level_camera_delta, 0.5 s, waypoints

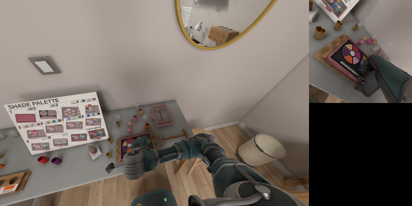R -77 603 201, 17 99 4, -23 0 97, 9, tips 18 30 106, 18 64 108, 6 44 74, -10 41 63, -22 39 57. Base. Camera 629, 0 72 69, 100 0 0

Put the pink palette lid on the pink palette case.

R500467500500500500501t500500500i500500500m500500500r500500503l500500502
